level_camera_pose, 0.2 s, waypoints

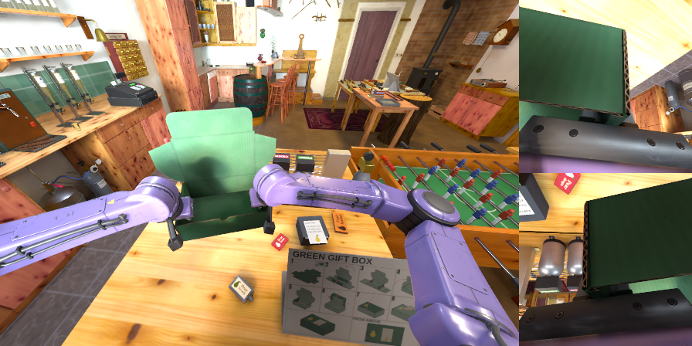R 12 439 389, -10 86 51, -98 0 -20, 13. L -233 444 339, -9 88 47, -98 0 -20, 13. Base. Camera 766, 0 63 78, 100 0 0
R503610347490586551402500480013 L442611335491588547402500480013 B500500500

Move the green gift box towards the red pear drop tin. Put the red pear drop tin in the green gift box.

R503610347489587549402499480000 L442611335490586549402500480000 B500500582
